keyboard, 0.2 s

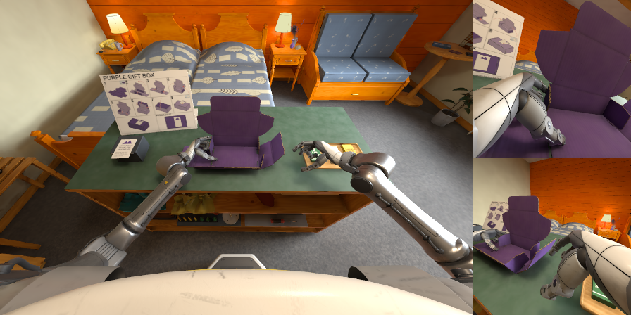R 257 515 384, -62 78 12, -17 -28 94, 43, tips 12 9 134, 25 92 135, 6 44 69, -11 79 131. L -112 595 507, 82 51 25, 14 23 -96, 65, tips 10 0 135, 15 -115 133, 7 -47 79, -11 -44 70. Base. Head 0 52. Camera 629, 0 80 61, 100 0 0

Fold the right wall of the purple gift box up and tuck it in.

R> a9 f15 s4 i1 e5 j6 x1 L> z3
